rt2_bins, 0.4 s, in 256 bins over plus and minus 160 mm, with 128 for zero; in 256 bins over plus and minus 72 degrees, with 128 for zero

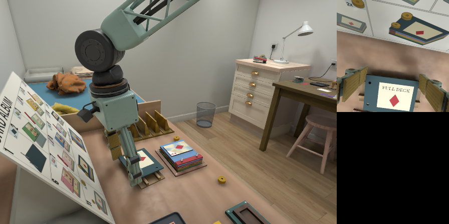R 804 -638 832, -10 -1 -99, 11 -99 0, 124. Base. Camera 927 -168 1218, -45 -80 -40, -88 48 3

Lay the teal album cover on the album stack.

0 92 130 158 127 128 125 78 128 128 128
